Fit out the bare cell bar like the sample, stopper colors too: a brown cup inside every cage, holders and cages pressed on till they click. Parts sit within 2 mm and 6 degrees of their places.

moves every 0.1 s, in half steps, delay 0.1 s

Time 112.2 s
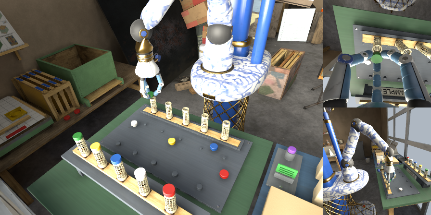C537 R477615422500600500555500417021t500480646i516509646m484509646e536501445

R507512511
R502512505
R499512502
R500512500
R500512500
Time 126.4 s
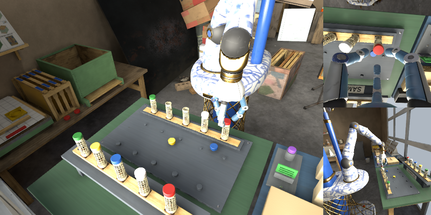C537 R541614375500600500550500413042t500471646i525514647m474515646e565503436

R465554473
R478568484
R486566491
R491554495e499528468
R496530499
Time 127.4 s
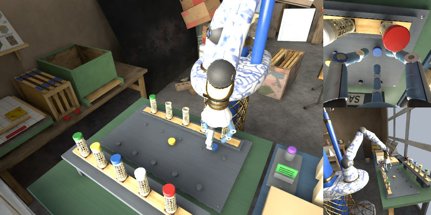C537 R533632368500600500550500413043t500471646i525514647m474515646e562514421

R500538500
R500536500t500505500i496498500m504498500
R500522500t500505500i496497500m504498500
R499510502t500505500i496497500m504498500
Rt500505500i496497500m504498500
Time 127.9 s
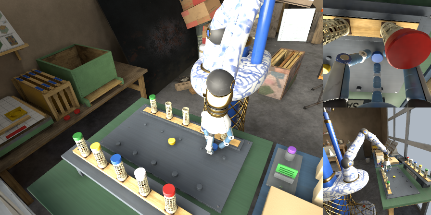C537 R533639368500600500550500413030t500478646i520512647m479512646e561518417

R500500500t500505500i495498500m504498500
Rt500501500i499500500m500499500
Rt500504498i494497497m505497497
R500498500t500508496i489493494m511494495
R500486500t500511495i486492492m514492493
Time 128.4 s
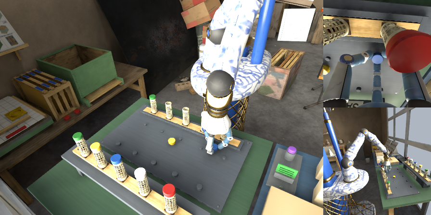C537 R533639368500600500550500413024t500481647i517510647m482511647e561518417

R497470501t500510495i487492493
R485452512
R473440522
R456436533
R442438543e481466542
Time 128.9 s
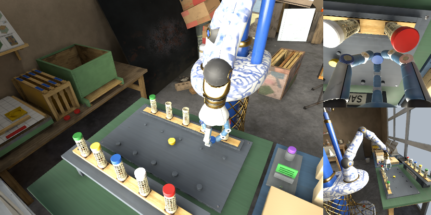C537 R530630371500600499550500413021t500482646i516509646m483510646e560512423

R436446554e479468541
R438454561e476470543
R443466571
R453478579
R471488577
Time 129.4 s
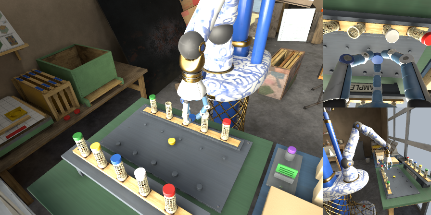C537 R514616386500600499550499413021t500482646i516509646m483510646e554503436

R488496564
R497500537
hold
hold
hold
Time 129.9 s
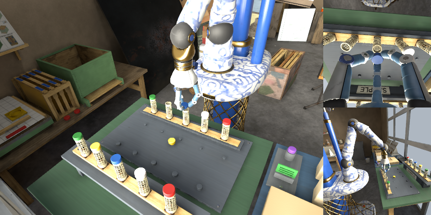C537 R510615399500600499550499413021t500482646i516509646m483510646e552499444

R504506508
R507512515501500503500
R506512513
R502510505
R501512503
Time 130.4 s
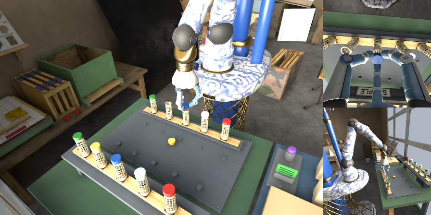C537 R511617401499600500550501413021t500482646i516509646m483510646e552499444

R500514500
R500512500
R500510500
R500506500
hold
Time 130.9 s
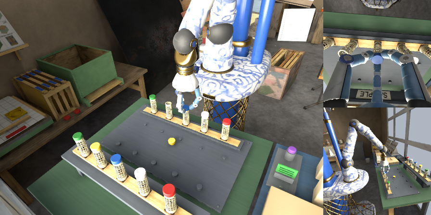C537 R511620401499600500550501413021t500482646i516509646m483510646e552500442

hold
Rt500505498i494497497m506496497
R500500500t500501500i499500500m501500500
Rt500499500i501500500m499500500
Rt500498500i501501500m499501500
Rt500498500i502501500m498501500
R500498500t500497500i502501500m498501500
R500486500499500497500t500492500i507504500m493504500
R499474497499502497500t500492500m495503500
R492472487501506498500t500494500m496502500
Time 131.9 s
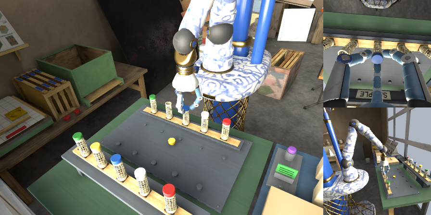C537 R511619401499600500550500413032t500477646i520511646m479513646e552499443

R484480473500510500500
R471510451500514500500i501501500
R457540436500516500500e489548413
R452558427500516500500
R455560431500516500500
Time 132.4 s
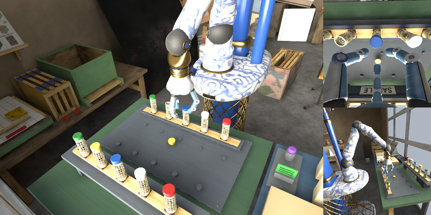C537 R505619391500600500541500409042t500471646i525515646m475515646e550504434

R461554442498514499500
R470546453497510501500
R483526475
R494508492497502501500
hold
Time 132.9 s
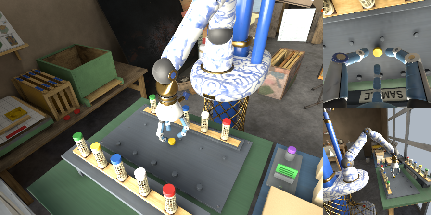C537 R496631378500600501531501405042t500471646i525515646m475515646e544518418

hold
R500522500t500502500i498499500m502499500
R502540501t500504500i496498500m504498500
R499538502t500504500
R499522502t500504500i496498500m504498500
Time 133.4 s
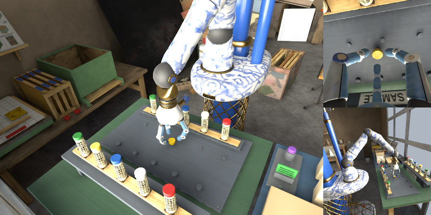C537 R496636378500600500531500405039t500473646i524514646m476514646e543519416

R500510500t500504500i496498500m504497500
Rt500504500i496498500
Rt500504500i496498500m504497500
Rt500504500i496497500m504498500
Rt500504500i496497500m504498500
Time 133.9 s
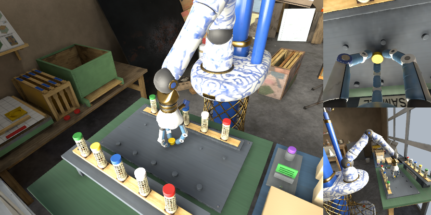C537 R496639378500600500531500405026t500479646i518511646m482510646e542521415

R500498500t500501499i498498499m502499499
R500486500t500505497i493496496m508496496
R501472504t500509495i487493493m513493493
R497454527t500511496i486493493m513492493e514470526
R494442551t500510496
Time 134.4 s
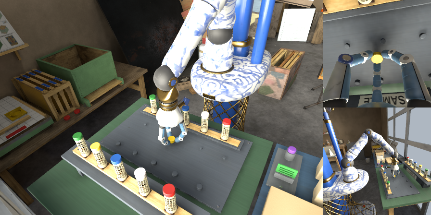C537 R496636378500600500531500405022t500481646i517509646m484509646e543519417

R495432568
R493430578
R491434586
R489444590
R491466584
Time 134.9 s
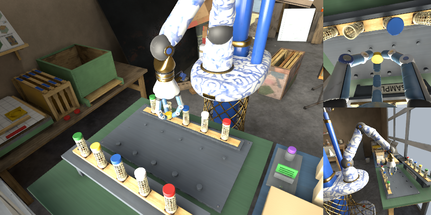C537 R494619396500600499531499405022t500481646i516510646m483509646e546505433

R494490570
R496500541
hold
R499500502
hold
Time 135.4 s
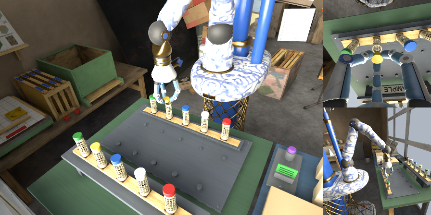C537 R493615410500600499531500405022t500481646i516510646m483509646e545500444

R501500503
R506504506
R509510512
R507512509
R504512506
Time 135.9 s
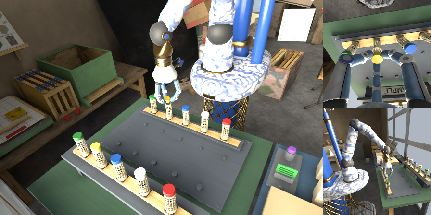C537 R494616412500600500531500405022t500481646i516510646m483509646e545499444

R502512501
R500512500
R500512500
R500512500
hold
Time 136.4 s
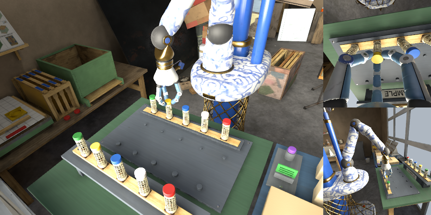C537 R494619412500600500530500405022t500481646i516510646m483509646e545500442

hold
Rt500507497i491495495m510495495
R500500500t500502499i497498499m503498499
Rt500499500i501500500m499500500
Rt500499500i501501500m499500500
R500500500t500498500i501501500m499501500
R500498500t500498500i502501500m498501500
R500484500t500494500i505503500m495503500
R501470503t500492500i508504500m493505500
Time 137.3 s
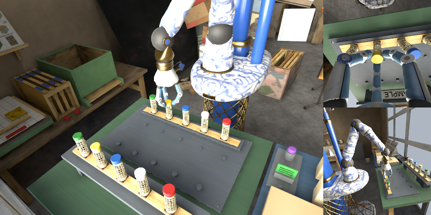C537 R494620412500600500531500405027t500479646i518511646m481510646e544500442

R511464517t500493500m494504500
R519460530
R523452536m498501500
R524446534
R522454529
